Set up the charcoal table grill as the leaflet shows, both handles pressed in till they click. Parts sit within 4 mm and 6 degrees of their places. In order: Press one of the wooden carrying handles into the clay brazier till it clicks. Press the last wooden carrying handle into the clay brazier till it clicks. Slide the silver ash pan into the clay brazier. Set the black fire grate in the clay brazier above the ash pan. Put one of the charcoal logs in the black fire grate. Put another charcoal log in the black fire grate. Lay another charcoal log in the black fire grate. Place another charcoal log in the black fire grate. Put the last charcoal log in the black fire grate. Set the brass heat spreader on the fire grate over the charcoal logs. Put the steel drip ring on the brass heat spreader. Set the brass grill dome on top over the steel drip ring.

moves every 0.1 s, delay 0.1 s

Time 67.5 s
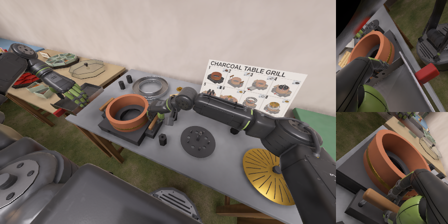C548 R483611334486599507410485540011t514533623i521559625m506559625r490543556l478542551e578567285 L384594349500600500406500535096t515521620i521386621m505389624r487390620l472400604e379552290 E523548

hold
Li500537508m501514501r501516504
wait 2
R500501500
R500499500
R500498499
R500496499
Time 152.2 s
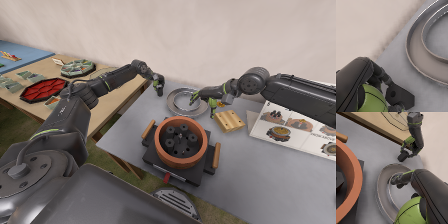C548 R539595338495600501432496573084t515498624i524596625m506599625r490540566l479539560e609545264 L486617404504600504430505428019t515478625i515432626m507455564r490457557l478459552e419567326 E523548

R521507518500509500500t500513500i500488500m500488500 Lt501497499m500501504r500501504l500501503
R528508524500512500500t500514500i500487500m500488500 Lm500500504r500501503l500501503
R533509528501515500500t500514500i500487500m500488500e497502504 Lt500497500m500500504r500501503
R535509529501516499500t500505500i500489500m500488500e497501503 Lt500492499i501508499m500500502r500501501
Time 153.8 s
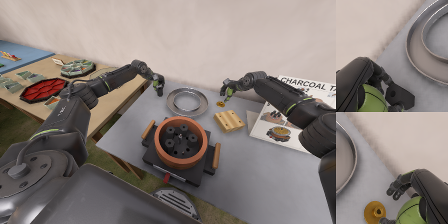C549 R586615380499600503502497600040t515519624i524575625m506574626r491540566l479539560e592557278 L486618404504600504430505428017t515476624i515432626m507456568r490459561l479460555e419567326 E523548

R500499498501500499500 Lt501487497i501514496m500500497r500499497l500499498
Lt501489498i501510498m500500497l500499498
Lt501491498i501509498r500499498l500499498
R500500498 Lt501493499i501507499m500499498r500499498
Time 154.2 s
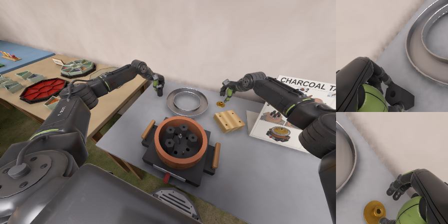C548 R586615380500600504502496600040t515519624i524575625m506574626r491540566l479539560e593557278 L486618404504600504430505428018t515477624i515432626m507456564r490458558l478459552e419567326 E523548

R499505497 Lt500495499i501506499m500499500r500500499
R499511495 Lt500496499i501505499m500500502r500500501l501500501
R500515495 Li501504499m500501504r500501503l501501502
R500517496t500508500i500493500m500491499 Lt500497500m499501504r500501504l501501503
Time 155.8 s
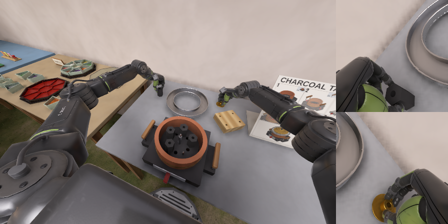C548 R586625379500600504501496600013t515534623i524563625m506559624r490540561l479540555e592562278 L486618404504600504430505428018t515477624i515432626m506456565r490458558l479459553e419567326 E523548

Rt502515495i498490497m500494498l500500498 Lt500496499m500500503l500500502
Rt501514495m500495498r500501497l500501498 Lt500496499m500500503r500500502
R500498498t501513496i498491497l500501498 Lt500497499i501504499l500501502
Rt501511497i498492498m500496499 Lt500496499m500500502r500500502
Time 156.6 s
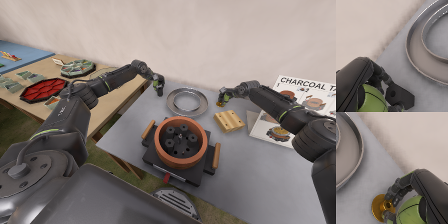C548 R586625379500600504501496600014t515533624i524563625m506559625r490541557l478541551e592562278 L486618404504600504430505428017t515476624i515432625m506456568r490459561l479460555e419567326 E523548

R500492497e500495501 L501493498t501489498i501511497m500500497r500500497l500500498
R500484497m500499499r500502499e502489499 L501485497500501500500t501492498i502509498m500500497l500500498
R501473496e504484500 L506476490t500494499i501507499m500499498r499499498l500499498
R502463495t500508498m500498499 L513470481500501500500t500495499i501505499m500499500l500499500
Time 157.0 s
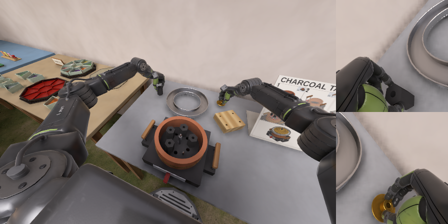C549 R586619379500600504501496600014t515532624i524563625m506559624r490543556l478542551e594557277 L487612402504600503430505429018t515477624i515432626m506456564r490459558l479459552e418565326 E523548

R503464494t501512497i499492498m500496499 L521470471500502501500t500496499i500504499m500500502r500500501l500500501
R502473495t501515495i498491497m500494497 L527474464500503501500t500497499m500500503r500501503l500501502e497489500
R502485497t502516495i498490497 L530479461i500503499m500500504r500501503l501501503e501490502
Rt501514495i498491497 L530482460499502500500t501495499i501504499r500500503e503494502
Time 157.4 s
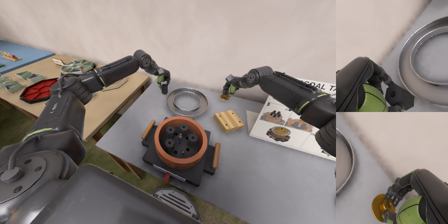C548 R587607378500600504502496600013t515533624i524563625m506559624r490543556l478541551e596551276 L497601389503600504428505431019t514478624i515432625m506456567r490459560l478460554e416560326 E523548

Rt501513496m500495498 L531485459499503500500t501491499i501508499r500500501e506496503
L532486458499503500500t501487498i502513497m500500498r500499498l500499499e510495505
L532487457t501485497i502515496m500500497l500500498
R500498497t501512496 L531487458500502500500t501488498i502513497l500500498
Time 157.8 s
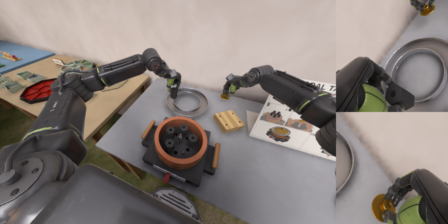C548 R587607378500600504502496600013t515533624i524563625m506559624r490543556l478541551e596551276 L511595370504600503425505433017t515476624i515432626m506456567r490458560l478459554e419558327 E523548

L532487458500503500500t501491498i501509498m500500497r500499497l500499498
L532489458499503500500t501494499i501506499m500499498
L532489458499503500500t500495499i500505499m500500499r500500499
L531489459t500496499i500504499m500500502r500501501l501501501e528492508
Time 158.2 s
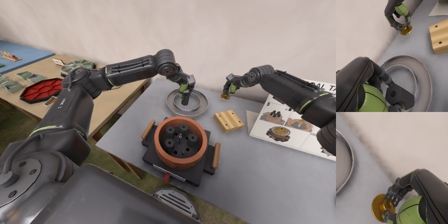C548 R587607378500600504502496600013t515533624i524563625m506559624r490543556l478541551e596551276 L525590352504600502423504437018t515477624i515432626m507455564r490457557l478458552e428557331 E523548

L532489458500502501500t500497499i500504499m500501503r500501503l501501502
L531490458500503501500i500503499m500500504r500501503l501501503
L531490458500503500500m500500504r500501503l500501503
L532488458t500493499i501507499m500500502
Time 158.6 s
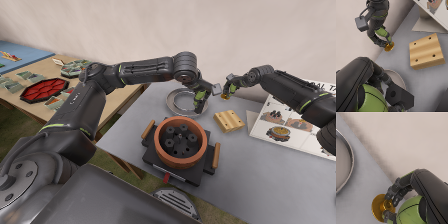C548 R587607378500600504502496600013t515533624i524563625m506559624r490543556l478541551e596551276 L539586334504600502420504440019t515477624i515432625m507456568r490459561l479460555e443553334 E523548

L531488458499502500500t501489498i502512498m500500499r500499499l500500499
L531488459499503500500t501485497i502515496m500500497r500500497l501499498e541488498
L530488461500503500500t501488498i502513497m500500497r500500497e542487495
L527488463t501491499i501509498m500500497r500499497l500499498e539487493
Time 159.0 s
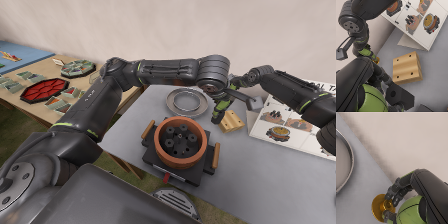C548 R586608378500600504502496600013t515533624i524563625m506559624r490543556l478541551e596551276 L553581316504600501418504442017t515477624i515433626m507456566r490459559l479460554e461548333 E523548

L521490471500501500500t501493499i501506499m500499498l500499498
L514491480t500495499i500505499
L506495489500501500500t500496499i500504499m500500501r500500501l500500501
L501497496i500503499m500501503r500501503l500501502
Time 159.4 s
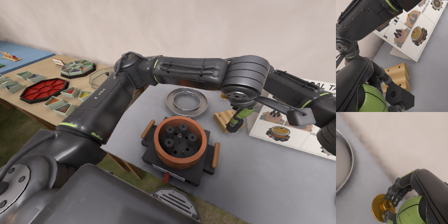C548 R586607378500600504502496600013t515533624i524563625m506559624r490543556l478541551e596551276 L559577306503600501418503443019t515478624i515432626m507456565r490458557l478459552e471545330 E523548

Lt500497499m500501504l500501503
Lm500500504r500501503
Lt500495499i501505499l501501502
Lt501490498i502509498m500499500l501500500
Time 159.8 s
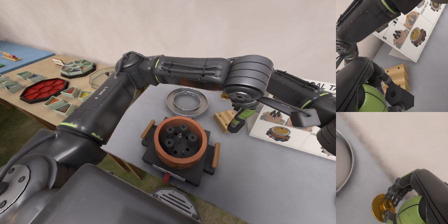C548 R586607378500600504502496600013t515533624i524563625m506559624r490543556l478541551e596551276 L560577306503600501417503444019t515478624i515432625m507456569r490459561l478460555e472544330 E523548

L498500499t501486498i502513497m500500497r499499498l500499498
R498499499 Lt501486497i502514496l500499498
L498500500m500500497r500500497l500499498
Lt501489498i501512498m500500497r500499497l500499498
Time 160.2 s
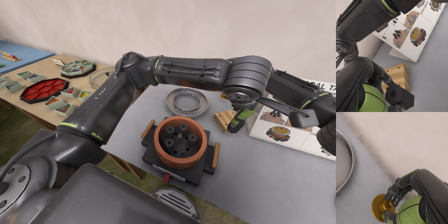C548 R586607378500600504502496600013t515533624i524563625m506559624r490543556l478541551e596551276 L559577306503600501417503444017t515476624i515433625m507456566r490458559l478459554e471545330 E523548

Lt501490498i501510498
R499498499 Lt501491498m500499498l500500498
Lt500494499i501507498 B499502500
Lt500495499i501505499m500500501r500500501l501501500 B494508500
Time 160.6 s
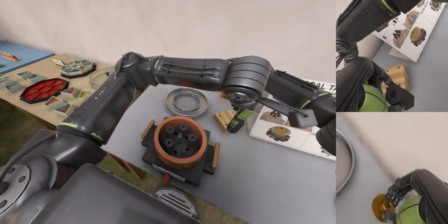C548 R586607378500600504502496600013t515533624i524563625m506559624r490543556l478541551e595551276 L559578307503600501417503444018t515477624i515433626m507455563r490458557l478458551e471545330 E523548

Lt500496499i500504499m500501503r500501502l501501502 B486518500
Li500504499m500501504r500501503l501501503 B477530500
Li500504499m500500504r500501503l500501503 B470539500
Lt500494499i501505499 B466544500
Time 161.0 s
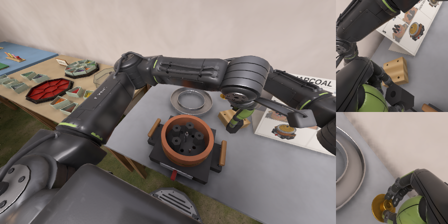C549 R585607378500600504501496600013t515533624i524563625m506559624r490543556l478541551e594551276 L558578306503600501417503444018t515477624i515432626m507456567r490459560l479460554e469545330 E523548

Lt501491499i502508498m500500501 B464546500
Lt501489498i502511497m500500498r500499498l500499498 B466545500
Lm500500497l501499498 B469540500
Li501510498r500499497l501499498 B475532500
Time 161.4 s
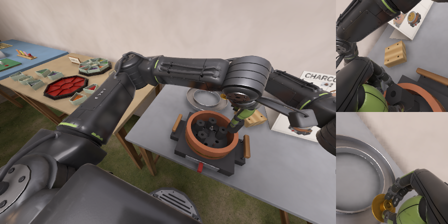C548 R587607378500600504502496600013t515533624i524563625m506559624r490543556l478541551e597551277 L560577307504600501417504444018t515477624i516433625m507456566r490458559l478459553e473545331 E523548

Lt501489498i501510498m500500497r500499497l500499498 B483522500
Lm500499498 B492511500
hold
Lt501491498i501509498m500499499
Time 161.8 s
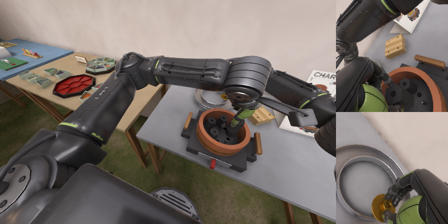C548 R587607378500600504502496600013t515533624i524563625m506559624r490543556l478541551e597552277 L560578307504600501417504444018t515477624i515432626m507455564r490457556l478458551e473545331 E523548

Lt501493499i501508499
Lt501494499i501506499m500500501r500500501l501500501
Lt500495499m500501502r500501502l501501502
Lt500496499i500505499m500501503r500501503
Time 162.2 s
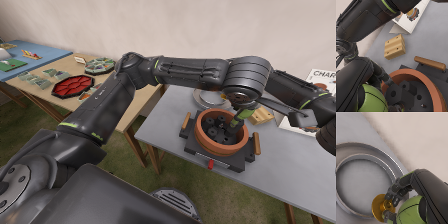C548 R586607378500600504502496600013t515533624i524563625m506559624r490543556l478541551e596551276 L559578306503600501417503444018t515477624i515432626m507455564r490458557l478459552e471545330 E523548

Li500504499m500501504r500501503l500501503
L500499500t501497499i500503499m499500504r500501503
Lt500497500m499500504r500501503l500501503
Lt500496500
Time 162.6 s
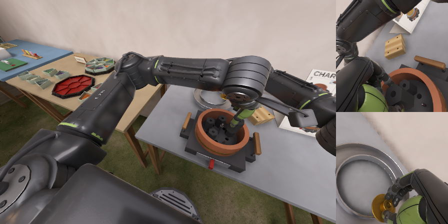C548 R586607378500600504502496600013t515533624i524563625m506559624r490543556l478541551e596551276 L559578307503600501417503444019t515478624i515432626m506456569r490459561l478460555e471545330 E523548

L499503499t501491499i501508499m500500501l501500501
L499511499500499499500t501488498i501511498m500500498r500499498l501499498
L499523499499498499500t501490498m500500497r500500497
L499534499499498499500t501492499i501509498m500500497r500500497
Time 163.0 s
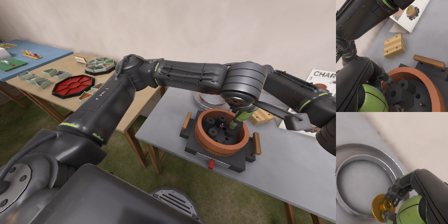C548 R586607378500600504502496600013t515533624i524563625m506559624r490543556l478541551e596551276 L559583307504600501418504442017t515477624i515432626m506456568r490459560l479460555e471548331 E523548

L500532499499498499500t500494499i501506499m500499498r499499498l500500498
L499524499499498499500t500495499i501505499l500500499
L499513499t500496499i500504499m500500501r500500501l500500501
L499505499i500504499m500501503r500501502
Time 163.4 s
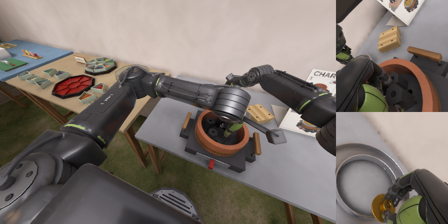C548 R586607378500600504502496600013t515533624i524563625m506559624r490543556l478541551e596551276 L560595306505600499420504440019t515477625i515432626m506456566r490458559l479459553e470556331 E523548

Lt500497499i500503499m500501504r500501503l500501502
Ll500501502
Lm500500503r500500502l501501502
L499499499t500495499i500506499
L500501498499500500500t500490498i501510498m500499499r500500499l501500499
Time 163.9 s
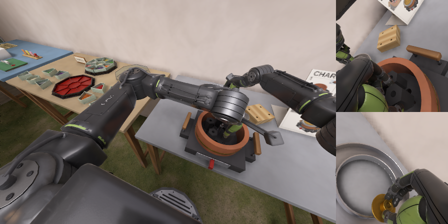C548 R586607378500600504502496600013t515533624i524563625m506559624r490543556l478541551e596551276 L560595306505600499420504440018t515477624i515432626m506457570r490459562l479461556e470556331 E523548

L501502497499500499500t501488498i502512497m500500497r500500497l500500498
L501502497t501489498
L500504497t501491499i501510498m500500497r500500497l500499498
Rt502512496i498490497m500496499 L499506498t501492499i501508499m500500497r500499497l501499498
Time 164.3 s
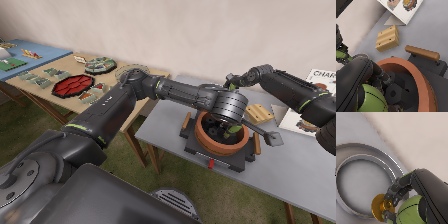C548 R586607378500600504502496600013t515533624i524563625m506559624r490543556l478541551e596551276 L560596306506600498420504440017t515477624i515433625m506457568r490459560l479461555e471557331 E523548

L499508499500501500500
L499510500t501493499i501506499m500499498r500499499l500499499
L499511500t500495499i500505498m500499500r500500501e498505500
Ri499491497m500497498 L499510499t500496499i500504499m500500502r500500502l500500501e499503500
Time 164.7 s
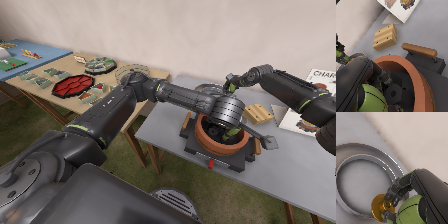C548 R586607378500600504502496600013t515532624i523562625m506559625r490543556l478541551e596551276 L560601305506600498419504441018t515477625i515432626m506456565r490458558l479459553e470560331 E523548

Rt501511496 L499506499m500500504r500500503l500501502
Rt501511497i499492497 L498502499t500497500i500503500r500500503l501501503
Rm500497499 Lm500500503r500501503
Rt502514496i498490497m500496499 L499500500l500500502
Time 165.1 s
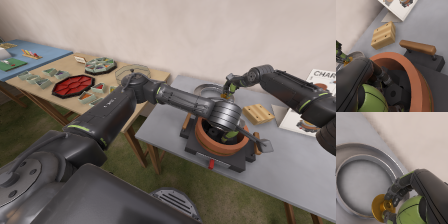C548 R586607378500600504502496600013t515532624i524562625m506559624r490543556l478541551e596551276 L560603305506600498419504441019t515477624i515431626m506456568r490459561l479460555e470560331 E523548

Rt502516495m500495498 Lm500500502
Lt500499500i500502500m500500501
Rt502514496 L499499499t500501500i500499500m500500499r500499499l500500499
Lt500502500i500497500
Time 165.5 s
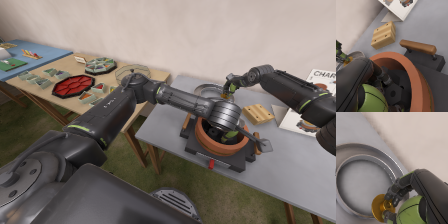C548 R586607378500600504502496600013t515533624i524562625m506559624r490543556l478541551e596551276 L560603306506600498419504441019t515478625i515431626m507456570r490459562l478460556e470560331 E523548

Rt502512497i498491497m500497499 Lt500504500i500495500
Rt502511497i498492497 Lt500507499i500491499m500500501r500500501l501500501
Rt502510497m500498499 Lt500504499i500494499m500500502r500500502l501501502
Rt502509497i499493498 Lm500500504l501501503
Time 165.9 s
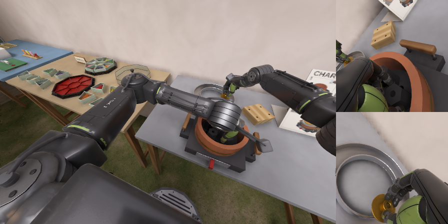C548 R586607378500600504502496600013t515532624i524562625m506559625r490543556l478541551e596551276 L560603305506600498419504441027t514483624i515424626m507456569r490459562l479460556e470560331 E523548

Rt501508498 Li501500500m500500504r500500502
Li500501500l500500502
Rt501510497i498492497 Lr500501502
hold
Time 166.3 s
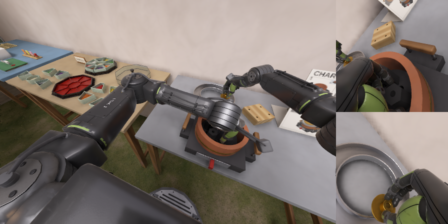C548 R586607378500600504502496600014t515532624i524562625m506559624r490543556l478541551e596551276 L560603305506600498419504441029t514483624i515423625m507457574r490459564l479461559e470560331 E523548

L499498499
L499494499
Rt502512496i499492497m500497499 L499487499
R499494497t502513496i499491497 L497478500
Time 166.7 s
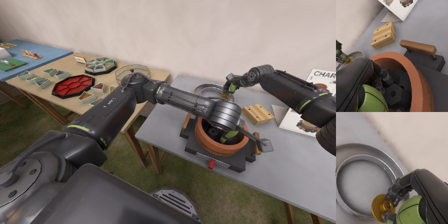C548 R586607378500600504502496600014t515532624i523562625m506559624r490543556l478541551e596551276 L560602305506600498419504441028t514483624i515424625m507457574r491460566l479461559e470559331 E523548

R498486496500499500500m500496499 L493470501
R494478488500497500500t502514496i498490497m500496498 L483470507
R488472476500496500500 L470475513500500501500
R484470466501495500500 L459482517
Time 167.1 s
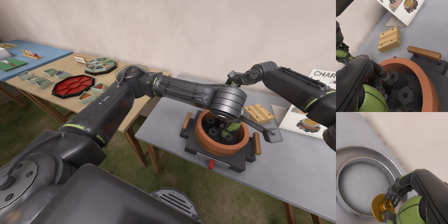C548 R585601374500600504499496600013t515533624i524562625m506558624r490543556l478541551e601546272 L555590308506600498419504441028t514483624i515424625m507457574r491460566l479461559e463553333 E523548

R480474459500495500500e525479472 L454489519500500501500e451495505
R478479455500495500500t501512496i498491497m500497499e523482472 L453493521e447497501
R478483453500495501500e521486472 L453496521500500501500e447500497
R478487453499495501500e518490473 L453499521
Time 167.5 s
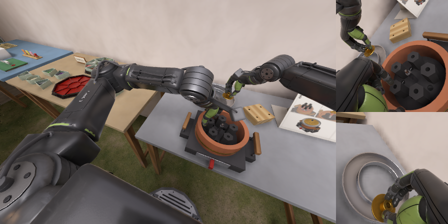C548 R576590357500600505491494599013t515533624i524562625m506559624r490543556l478541551e612538259 L535586318505600499419503441028t514483624i515424625m507457574r491460566l479461559e440552334 E523548

R478490452499494500500e516492474 L454500521500500501500
R478493451500494500500e514494475 L453500521500500502500
R478494451500495501500e513495475 L454500520
R478499453499495501500 L454501520
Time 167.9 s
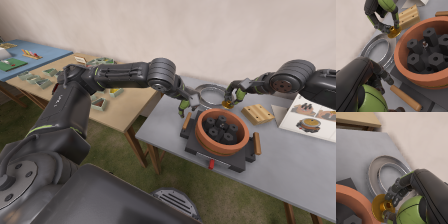C548 R567586337499600506483494598013t515533624i523562625m506559624r490543556l478541551e619535247 L515586328503600499419502441028t514483624i515424625m507457574r491460566l479461559e416554327 E523548

R479502456499495501500 L454500521500500501500
R484506466499496500500 L454500521
R491509479500497500500 L454500521501500501500
R496507489 L456499520501500502500
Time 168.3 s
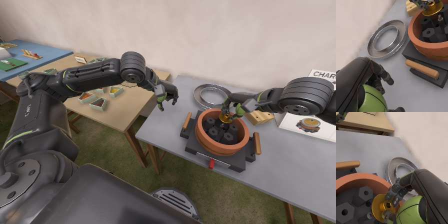C548 R559587321498600506477494597013t515533624i523562625m506559624r490543556l478541551e622536242 L497587337502600499419501441028t514483624i515424625m507457574r491460566l479461559e401554318 E523548

R498503496499499501500 L459498519
R500500499 L467497515
L477497510
L488498505
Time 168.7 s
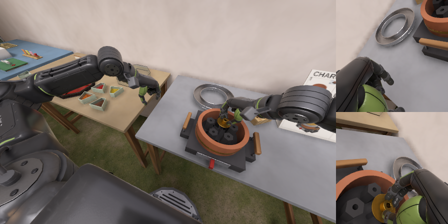C548 R558590319497600505476494597013t515533624i523562625m506559624r490543556l478541551e623537241 L478586346500600500419500441028t514483624i515424625m507457574r491460566l479461559e387554304 E523548

hold
L500499499
hold
hold
hold
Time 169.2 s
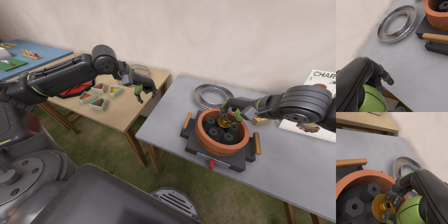C548 R558590319497600505476494597013t515533624i523562625m506559624r490543556l478541551e623537241 L476586347500600500419500441028t514483624i515424625m507457574r491460566l479461559e387554304 E523548

hold
R501499499 L502498498
hold
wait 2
R501500499500500499500
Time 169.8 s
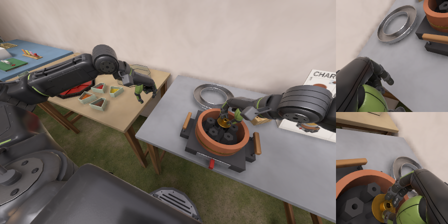C548 R558590319497600505476494597013t515533624i523562625m506559624r490543556l478541551e623537241 L476586347500600500419500441028t514483624i515424625m507457574r491460566l479461559e387554304 E523548

R502502500499500499500
R502503501498500499500
R502503501498500499500
R501504500
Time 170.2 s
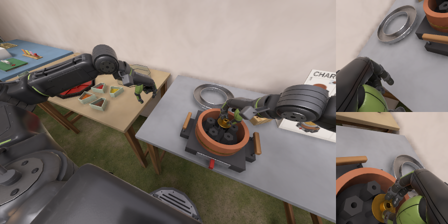C548 R559591319498600503476497597013t515533624i523562625m506559624r490543556l478541551e622537242 L476586347500600500419500441028t514483624i515424625m507457574r491460566l479461559e387554304 E523548

R500505499
R500506498500500500500
R500507498e499501502
R500508499e499500502
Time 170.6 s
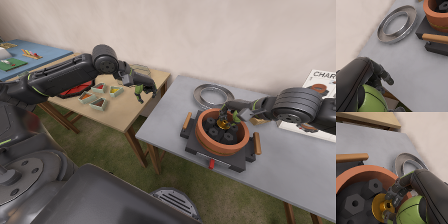C548 R559595319499600502475498597013t515533624i523562625m506559625r490543556l478541551e622538243 L476586347500600500419500441028t514483624i515424625m507457574r491460566l479461559e387554304 E523548

R501506499
R501503499
hold
Rm500496498
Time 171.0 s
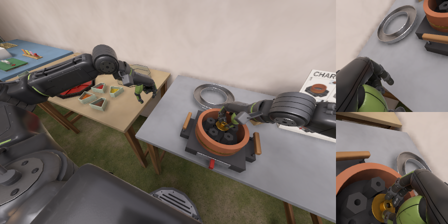C548 R559597320499600502476498597013t515533624i523562625m506559624r490543556l478541551e622539243 L476586347500600500419500441028t514483624i515424625m507457574r491460566l479461559e387554304 E523548

hold
hold
R501500499 Lt500503501i501496501m499500505
Lt500511502i503486502m499495523
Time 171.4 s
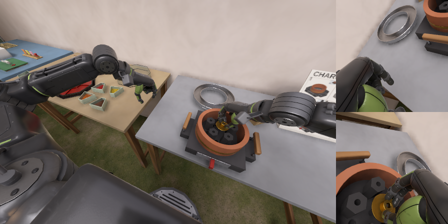C548 R559597320499600502476498597013t515532624i523562625m506558624r490543556l478541551e622539243 L476586347500600500419500441029t514484624i515423625m506457575r491460566l479461559e387554304 E523548

Lt500521501i505480501m498472544
Lt501524498i506477498m499448544
Lt501518497i506484497m500445528
Lm503465508
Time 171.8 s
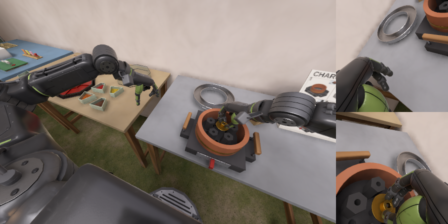C548 R559597320499600502476498597013t515532624i523562625m506558624r490543556l478541551e622539243 L476586347500600500419500441089t515508624i521398625m504411625r491460566l479461559e387554304 E523548

Lm502482500
Lm501493499
hold
Rt502514496i498490497
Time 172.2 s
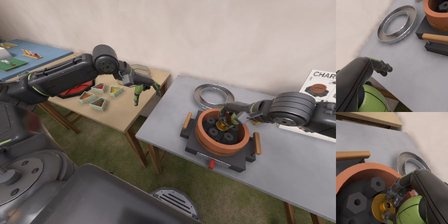C548 R559597320499600502476498597013t515532624i523562625m506558624r490543556l478541551e622539243 L476586347500600500419500441096t515512623i523395624m506394625r491460566l479461559e387554304 E523548

hold
hold
Rt501514496
hold
R501499499 L502499499t500490501i500507501m500506500
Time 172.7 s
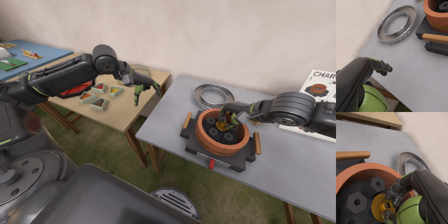C548 R559597320499600502476498597013t515533624i523562625m506558624r490543556l478541551e622539243 L476586347500600500419500441096t515512623i523395624m506394625r491460566l479461559e387554304 E523548

R501495499t501512497 L508501501t500484501i500515501m500512500
R501490499 L516504505t500488501i500514501m500512500
R501484499i499490497m500497499 L528507511t500493500i501505500m500511500
R501482498501500499500t501510497i499491497m500498499 L538510515t500497500i501503500m500505500e529503530
